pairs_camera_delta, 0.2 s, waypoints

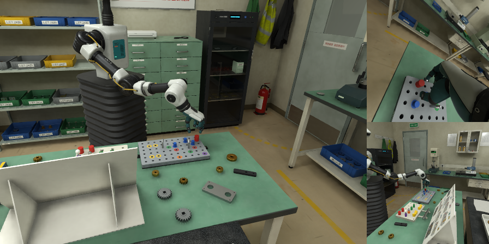R 59 43 1130, -3 89 45, 100 2 2, 24, tips 15 19 124, 15 72 126, 7 44 65, -10 42 58, -22 41 53. Base. Camera 624, 3 -89 -45

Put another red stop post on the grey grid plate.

position x=-47 y=-22 z=-23 rotation rx=+0.3 ry=-6.7 rz=-3.4 grip=+3 thumb thumb_x=+0 thumb_y=-1 thumb_z=+0 index index_x=+0 index_y=+4 index_z=+0 middle middle_x=+0 middle_y=+0 middle_z=+6 ring ring_x=+0 ring_y=-1 ring_z=+5 little little_x=+0 little_y=-1 little_z=+4 | base forward=+0 left=+0 turn_left=+0.0
